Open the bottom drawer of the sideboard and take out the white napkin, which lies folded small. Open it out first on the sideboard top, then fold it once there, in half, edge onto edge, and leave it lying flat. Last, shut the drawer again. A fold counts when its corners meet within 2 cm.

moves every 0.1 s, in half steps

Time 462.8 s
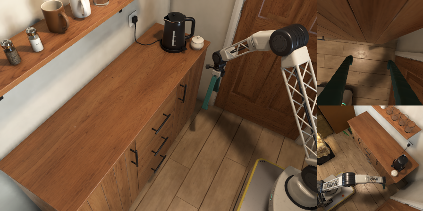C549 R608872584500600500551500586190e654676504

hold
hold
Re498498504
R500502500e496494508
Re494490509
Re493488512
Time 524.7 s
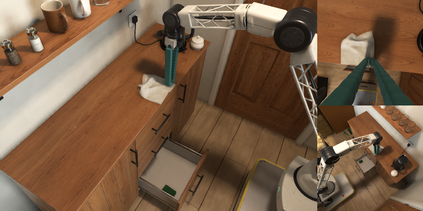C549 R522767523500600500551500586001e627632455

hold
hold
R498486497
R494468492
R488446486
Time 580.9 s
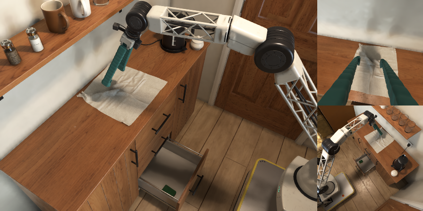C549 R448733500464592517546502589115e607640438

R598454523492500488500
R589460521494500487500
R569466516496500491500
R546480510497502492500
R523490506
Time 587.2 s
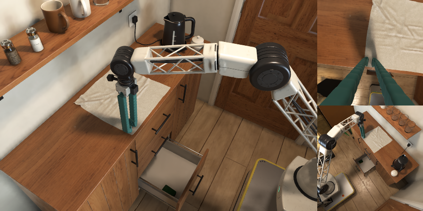C549 R470768441500600500550500586018e596645419

hold
R501484502499500498540
R499464503500500500540
R496438512499498503540
R492422527502498506540
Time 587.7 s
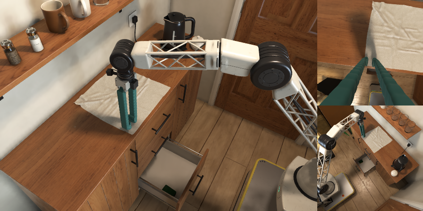C549 R469759443499600500550501587026e597644419

R483422553502498511540
R475428573504496517540
R471436585505496518540
R470438588506496520540
R469440589509496520540
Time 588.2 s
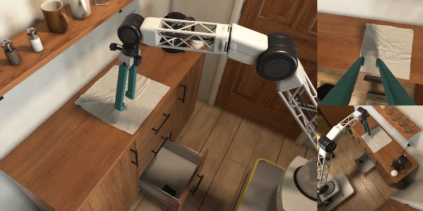C549 R462741463484599503546505588070e603640426

R469436589510496522540
R470440583511494519540
R473446578510496518536
R478458561509498513500
R486468543508498512500
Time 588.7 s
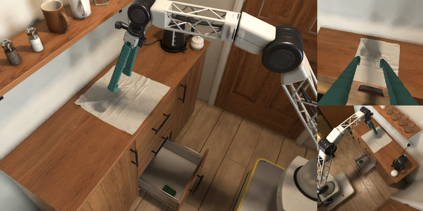C549 R456727483470595509542505590115e609637433

R492486520
hold
hold
hold
hold
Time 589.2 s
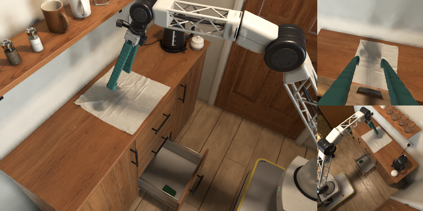C549 R455725484468594510542504591119e610635433

R504510485499500498460
R508518473497502495460
R507514478498502497460
R505508487498500497500
R514518467496502493460
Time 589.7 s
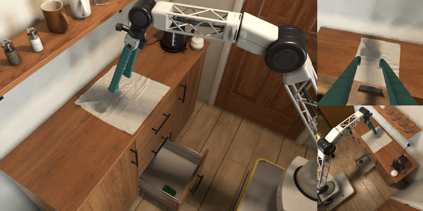C549 R457728479471595509543505590100e610635431

R522542437494504487460
R529552415493504483460
R531554411492504481460
R532558408492504481460
R532556408491504480460
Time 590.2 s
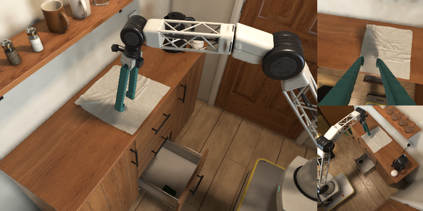C549 R464743457485599504547503588064e606637424

R533556410491504480460
R531560414492504481460
R528562423493502483467
R522564439495502486500
R514566467496502491500
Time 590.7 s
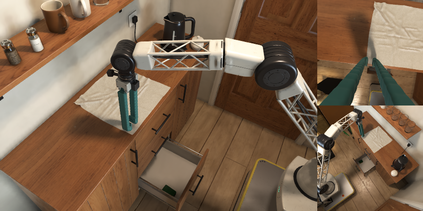C549 R471759437499600501550500587019e599642417

R505560487
R500546500
R500526500
R500510500
R500504500
hold
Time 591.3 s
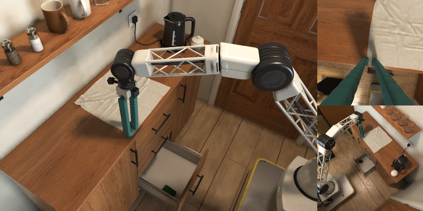C549 R472768437500600500550500587018e597644417

hold
R500502500500500500491
R500502500500500500491
R500502500500500500491
hold
hold
R500502500500500500495
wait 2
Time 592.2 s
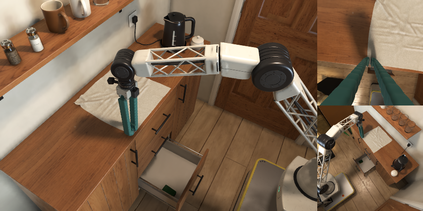C549 R472768437500600499550500586008e597644417

hold
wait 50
R500500500
R500498500
hold
R500492500
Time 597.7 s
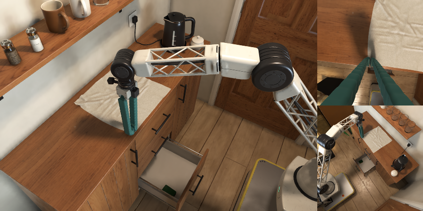C549 R472768437500600499550500586001e597644417

R501486502
R503476505
R506472508
R504480507500500500495
hold
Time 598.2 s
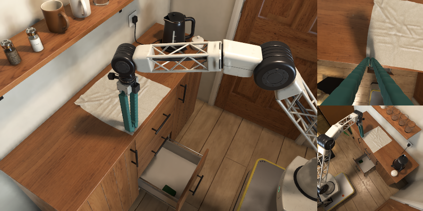C549 R472762438500600499550500586001e598642417

hold
hold
hold
hold
hold
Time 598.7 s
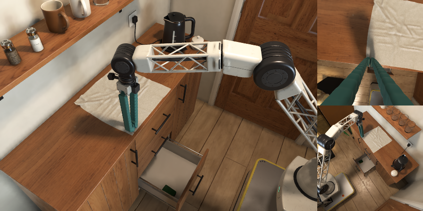C549 R472763438500600500550500586000e598643417

R497510499500500500527
R497518499
R497516499
hold
R500506500
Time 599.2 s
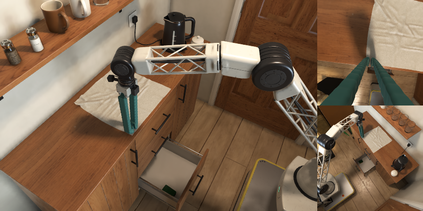C549 R472765438500600500550500586010e597643417

R500512500
R500514500
R501510502
hold
hold
R500502500
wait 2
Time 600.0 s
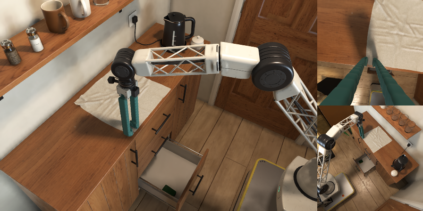C549 R472768438500600500550500586027e597644417

R500502500500500500490
R500502500500500500490
R500502500500500500490
R500502500500500500490
R500502500500500500491
R500502500500500500491
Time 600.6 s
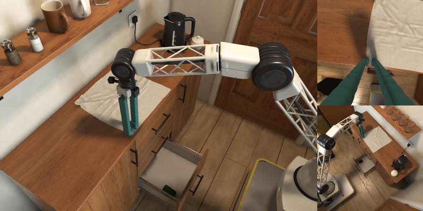C549 R472768438500600500550500586017e597643417

R500502500500500500491
R500502500500500500492
R500502500500500500495
hold
hold
hold
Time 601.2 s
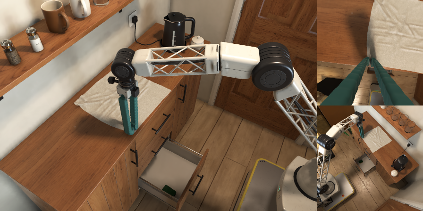C549 R472768438500600500550500586005e597643417

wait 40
R500500500
R500498500
R500494500
R500486500
R502476503
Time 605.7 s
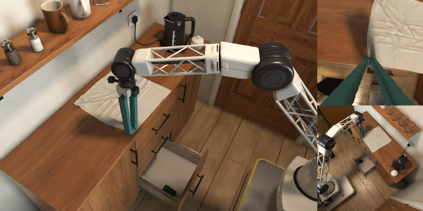C549 R472767438500600500550500586002e597643417

R506470508
R504480507
hold
hold
hold
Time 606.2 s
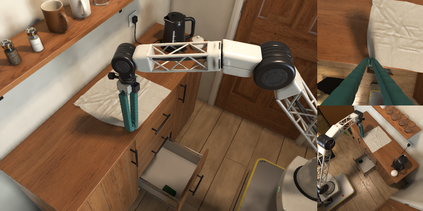C549 R472763439500600500550500586002e598643417

hold
R506490513
R515478526500498500500
R528462544500496500500
R537450557
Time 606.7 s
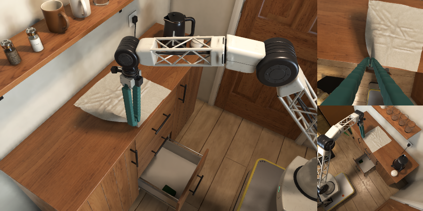C549 R476757445500600500549500587002e601640420

R542438568500496500500
R545434573500496500500
R546434575501496497500
R544432576501496497500
R546438578502496499500
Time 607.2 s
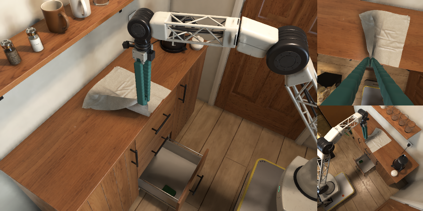C549 R488740465500600499545501589002e610634428

R552450583502496499500
R554478587502496499500
R552512588502496499500
R549542583503496498500
R547558577503496498500
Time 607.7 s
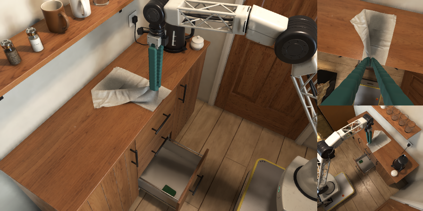C549 R502741487500600499542501591002e619630437

R543566570502496499500
R540564567502496499500
R538562563502496499500
R538558559502496499500
R537554557
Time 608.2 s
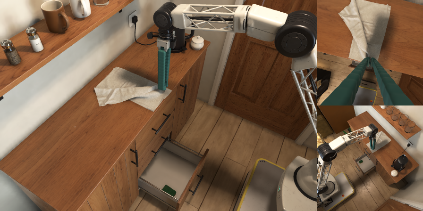C549 R511756503500600498539501592002e623630446

R532550551503498501500
R526538542
R517526529503498501500
R508514516
R503504505
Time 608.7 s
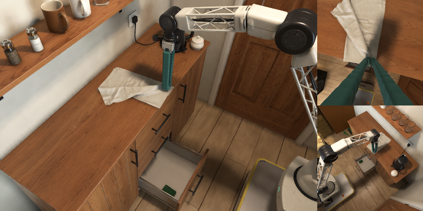C549 R517765513500600499538501593002e625630451

hold
hold
R500498500502500499540
R500496500500500500540
R500494500500500500540
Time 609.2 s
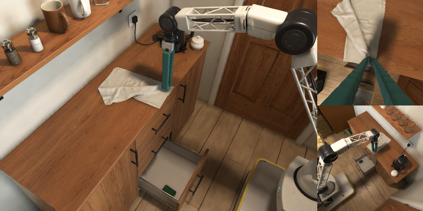C549 R517765513500600500538500593006e625630450

R501490502500500500540
R499478498500500500540
R496460498500500500540
R483440492501500502540
R464428483502500503540
